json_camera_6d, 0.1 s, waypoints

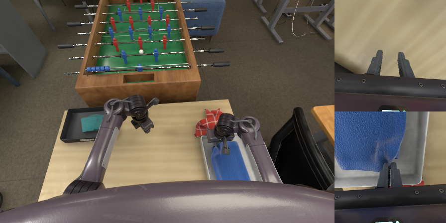R 240 156 799, 5 52 85, -100 10 0, 3. L -106 80 775, 3 48 88, 63 67 -39, 30. Base. Camera 814, 0 -53 -85
{"right": {"position": [0.240, 0.156, 0.799], "rotation": [0.081, 0.848, -0.524, -0.995, 0.095, 0.000], "gripper": 0.003}, "left": {"position": [-0.106, 0.080, 0.775], "rotation": [0.773, -0.567, 0.282, 0.633, 0.667, -0.393], "gripper": 0.030}, "base": [0.000, 0.000, 0.000]}

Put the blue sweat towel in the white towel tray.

{"right": {"position": [0.254, 0.154, 0.768], "rotation": [0.082, 0.845, -0.528, -0.995, 0.097, 0.000], "gripper": 0.005}, "left": {"position": [-0.106, 0.080, 0.776], "rotation": [0.772, -0.568, 0.285, 0.635, 0.665, -0.393], "gripper": 0.030}, "base": [0.000, 0.000, 0.000]}
